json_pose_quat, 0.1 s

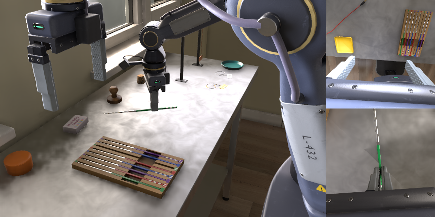R 556 -202 55, 0 0 -100, 59 -80 0, 4. L 485 207 307, 0 0 -100, 0 -100 0, 110. Camera 174 555 513, 37 -79 -48, -91 -42 1
{"right": {"position": [0.556, -0.202, 0.055], "rotation": [0.001, -0.950, -0.313, 0.002], "gripper": 0.004}, "left": {"position": [0.485, 0.207, 0.307], "rotation": [0.000, -1.000, 0.000, 0.001], "gripper": 0.110}}

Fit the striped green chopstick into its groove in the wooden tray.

{"right": {"position": [0.544, -0.173, 0.068], "rotation": [0.001, -0.962, -0.274, 0.005], "gripper": 0.000}, "left": {"rotation": [0.000, -1.000, 0.000, 0.000]}}
